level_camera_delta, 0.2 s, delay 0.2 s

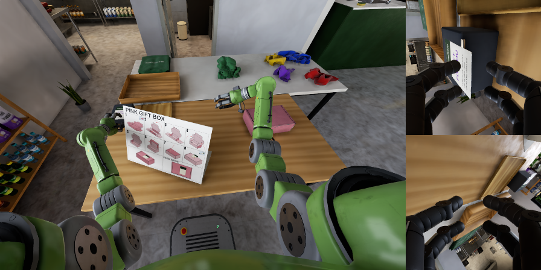R 92 519 602, -75 62 23, -64 -59 -49, 24, tips 18 -20 147, 18 20 147, -18 20 147, -18 -20 146. L -504 597 546, -12 50 86, 6 86 -50, 30, tips 19 23 147, 18 -24 147, -18 -23 147, -18 23 147. Base. Camera 1478, 0 81 59, 100 0 0

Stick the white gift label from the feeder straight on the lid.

R500500500500500500501i500499500m500501500r500500500 L497501517500499500484t500492500i500510500m500508500r500492500 B500500500
